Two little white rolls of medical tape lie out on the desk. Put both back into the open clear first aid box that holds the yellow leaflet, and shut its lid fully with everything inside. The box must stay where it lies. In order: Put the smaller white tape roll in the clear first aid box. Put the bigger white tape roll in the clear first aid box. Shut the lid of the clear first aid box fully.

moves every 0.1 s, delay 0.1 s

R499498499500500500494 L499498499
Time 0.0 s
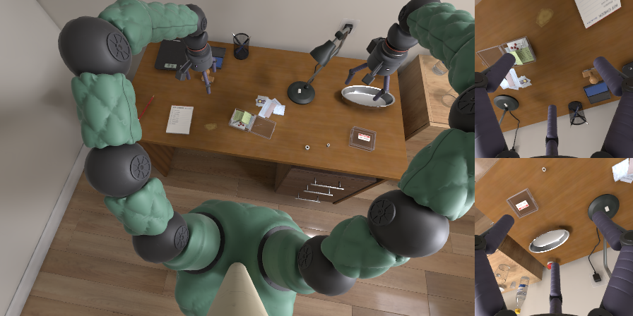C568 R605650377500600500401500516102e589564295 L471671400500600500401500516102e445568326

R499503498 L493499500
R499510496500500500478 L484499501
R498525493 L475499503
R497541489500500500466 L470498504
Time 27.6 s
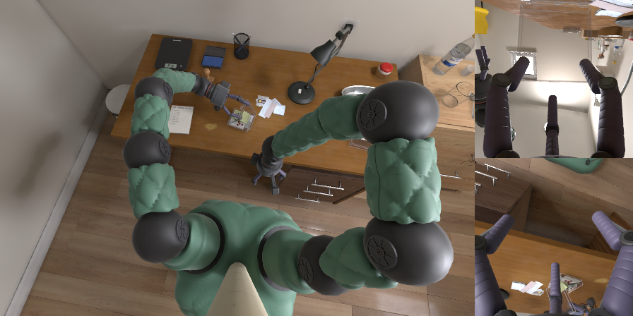C568 R529711321500600500425500434102e560571299 L510707394590527465519548586074e444630352

L500499499500500500500
hold
hold
hold
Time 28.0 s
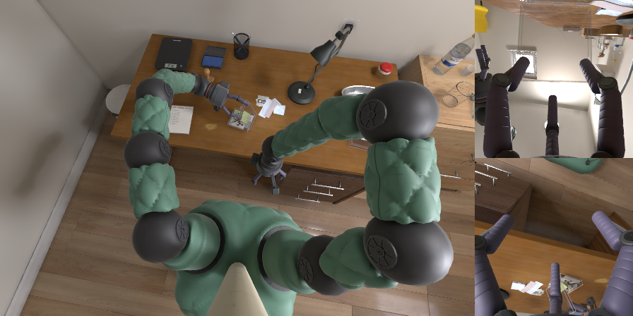C568 R529711322500600500425500434102e560571299 L509707394590526465519548586072e444631352

hold
hold
L497499500501500503500
L493502502502500505500
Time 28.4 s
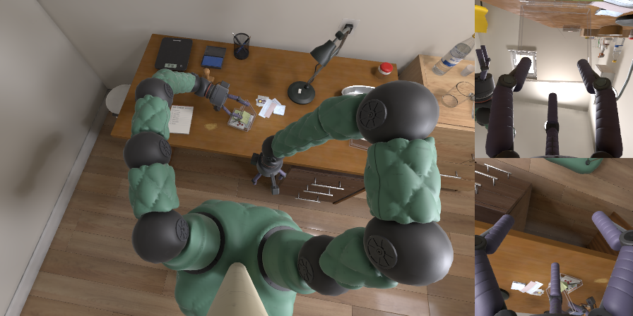C568 R529711322500600500425500434102e560571299 L509707394590526465519548586067e444631352

L489506503504500510500
L486512504505500514500
L485516505507500519500
L485518505508500522500
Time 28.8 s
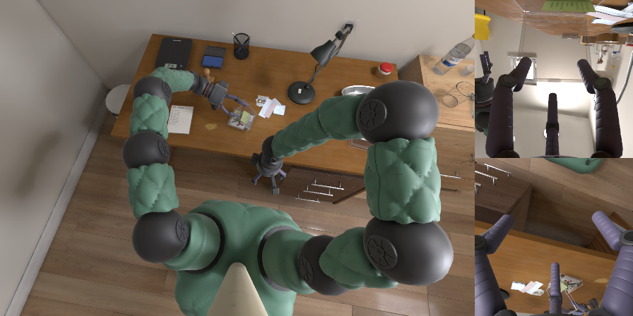C568 R529711322500600500425500434102e560571299 L507709395588534466515547587067e443628352

L485518505510500524500
L485517505510500525500
L487517504510500525500
L489516504510500525500
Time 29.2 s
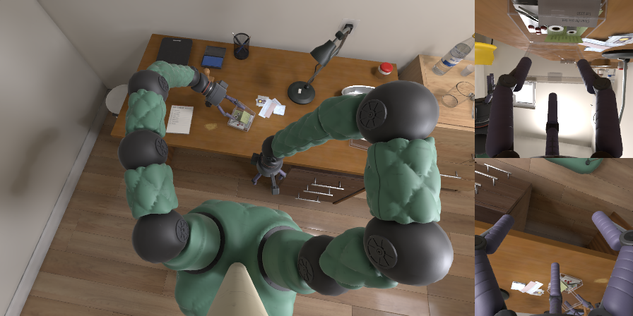C568 R529711322500600500425500434102e560571299 L502715396577557470505541591067e443621351

L491515503509500523500
L493513503508500520500
L495510501506500515500
L496507501504500510500
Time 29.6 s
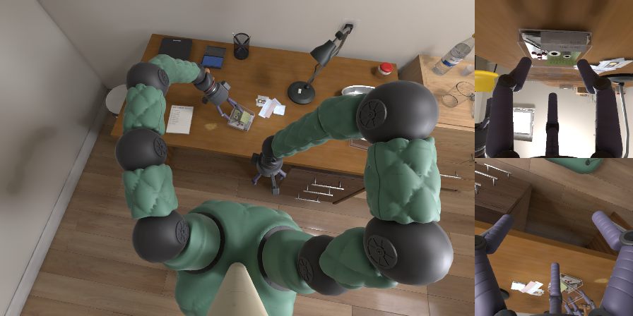C568 R529711322500600500425500434102e560571299 L499721398561576477496533594067e446614350

L494504501
L491501502501500503500
L488497504501500503500
L487493504502500505500
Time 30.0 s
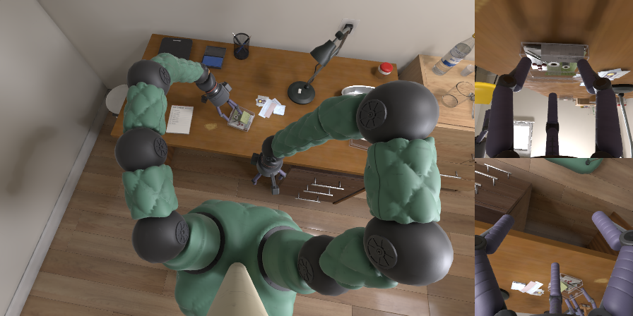C568 R529711322500600500425500434102e560571299 L497723399554582479493529595067e447613350

L489488503504500510500
L495484501506500515500
L505485497508500520500
L516489493509500522500
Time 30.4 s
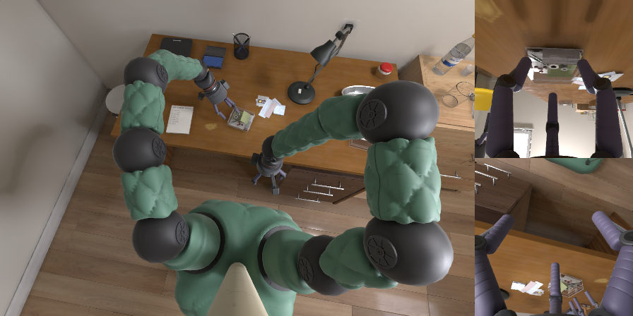C568 R529711321500600500425500434102e561571299 L493721400547586482491525596067e447608348

L525496489509500522500
L529503488508500520500
L525509490505500514500
L518512493
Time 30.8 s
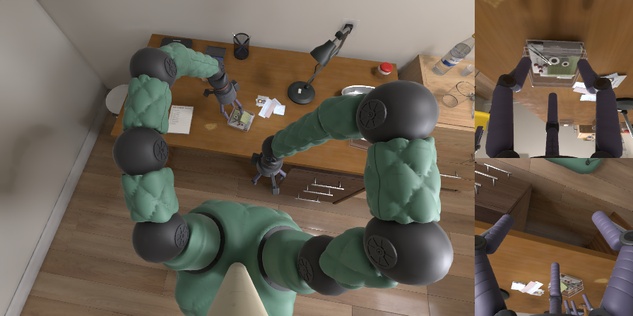C568 R529711322500600500425500434102e560571299 L499719398526596490486514598067e456600346

L510512495
L504511497
L501509499
L501509498
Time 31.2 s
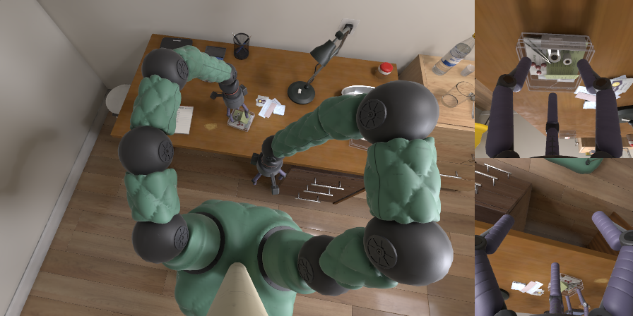C568 R529711322500600500425500434102e560571299 L503723396519598492485511598067e461601346

hold
L501508498
L501507498500501499500
hold
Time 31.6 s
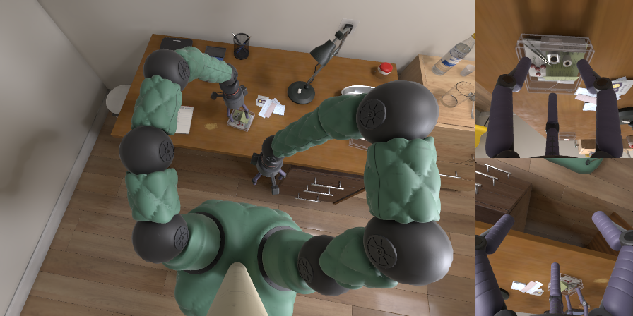C568 R529711322500600500425500434102e560571300 L503723397518598493485510598068e462602347

hold
hold
L501497498
L500487498500501499516
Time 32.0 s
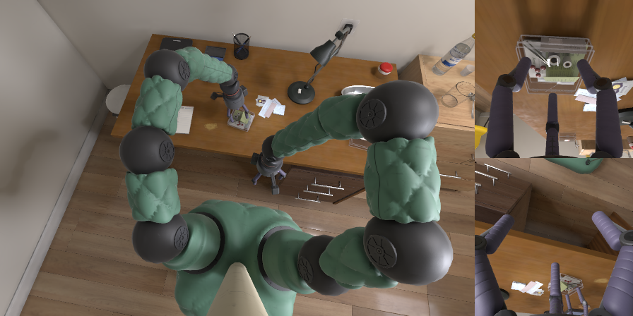C568 R529711322500600500425500434102e560571300 L503724397518598493485510598067e462602347

L497469497500501500500
L492450498501500503535
L484438497503500506500
L479437497503500508500e491453482
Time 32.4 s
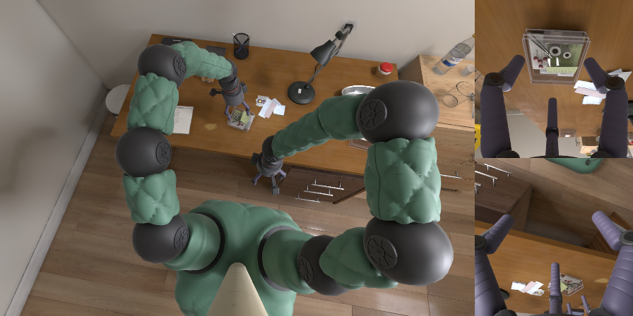C568 R529711321500600500425500434102e560571299 L502715396517598494485509598092e461597344

L478448497503500508500
R500499500 L482461498502500507500
L488477498
hold
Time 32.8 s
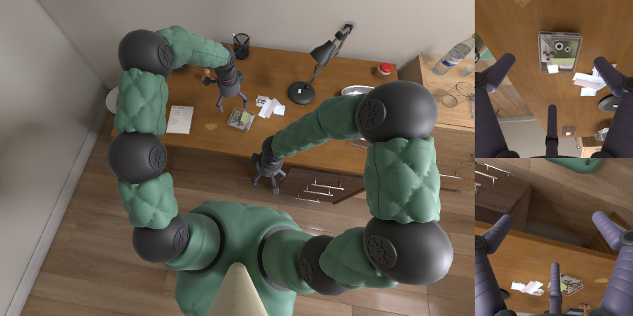C568 R529711322500600500425500434102e560572299 L496700396509600497485504599102e458584339

hold
L499497499
hold
hold
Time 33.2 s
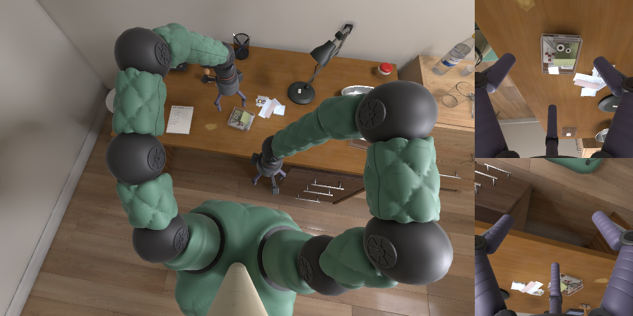C568 R529711322500600500425500434102e560572299 L495698395508600497485504599102e457582338

hold
hold
hold
hold
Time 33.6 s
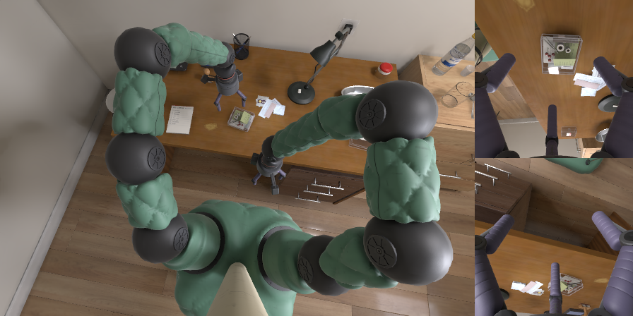C568 R529711322500600500425500434102e560572299 L495698395508600497485504599102e457582338

hold
hold
hold
hold
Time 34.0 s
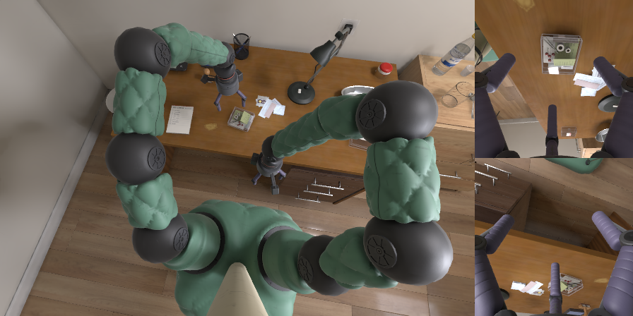C568 R529711322500600500425500434102e560572299 L495698395508600497485504599102e457582338

done
